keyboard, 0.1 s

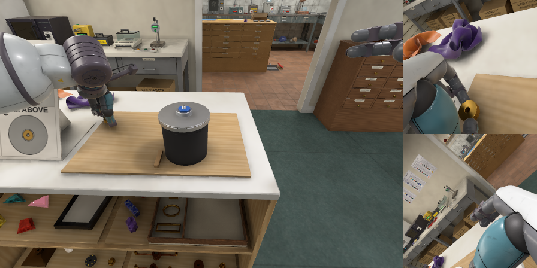R 246 54 282, -94 18 29, 32 10 94, 119, tips 21 -14 152, 30 130 154, 6 130 155. L -312 341 541, 1 100 0, 67 0 -74, 13, tips 25 -33 133, 26 -80 135, 9 -54 82. Camera 1254, 0 58 81, 100 0 0

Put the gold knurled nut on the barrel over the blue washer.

L> d10 r14 s6 e1 x13
